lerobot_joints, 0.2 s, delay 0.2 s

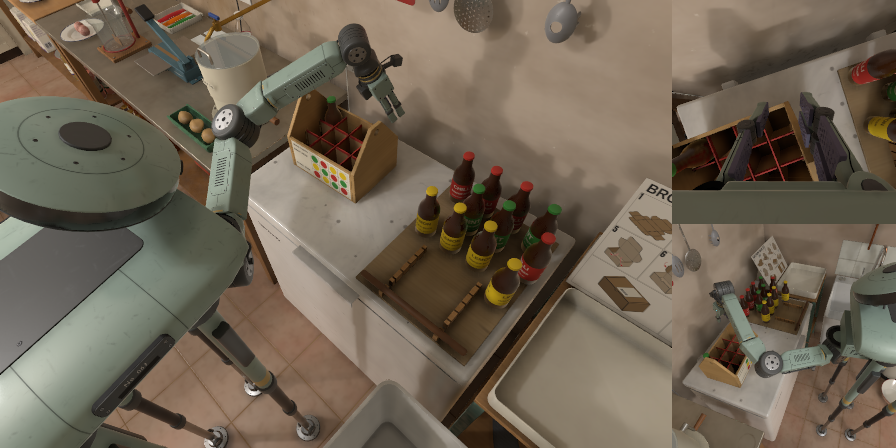R joints -41 104 65 84 86 92 -19, 836 -68 230, 38 -20 -90, -47 -88 0, 40. Torso joints 618. Base. Camera 42 -525 945, 44 40 -81, 58 -81 -8
{"j1.pos": -40.6, "j2.pos": 104.0, "j3.pos": 64.7, "j4.pos": 84.0, "j5.pos": 86.5, "j6.pos": 92.3, "j7.pos": -19.3, "grip.pos": 33, "t1.pos": 618.2, "forward.pos": 0.0, "left.pos": 0.0, "turn_left.pos": 0.0}

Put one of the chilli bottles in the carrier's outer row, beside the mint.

{"j1.pos": -28.8, "j2.pos": 108.2, "j3.pos": 69.8, "j4.pos": 81.9, "j5.pos": 88.9, "j6.pos": 91.4, "j7.pos": -35.1, "grip.pos": 38, "t1.pos": 618.3, "forward.pos": 0.0, "left.pos": 0.0, "turn_left.pos": 0.0}
